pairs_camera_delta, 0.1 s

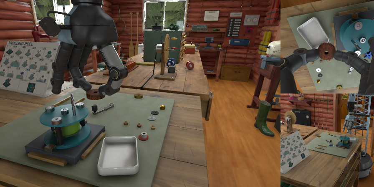R -105 -6 390, -2 93 36, -87 -19 45, 29, tips 0 -28 160, 30 98 176, 0 24 161, -30 95 176. Camera 1223, 1 -93 -35

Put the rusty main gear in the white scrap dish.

position x=+11 y=+4 z=-6 rotation rx=+0.0 ry=-18.6 rz=-7.5 grip=-15 thumb thumb_x=+0 thumb_y=+19 thumb_z=-11 index index_x=+0 index_y=+0 index_z=+0 middle middle_x=+0 middle_y=-29 middle_z=-18 ring ring_x=+0 ring_y=+0 ring_z=+0
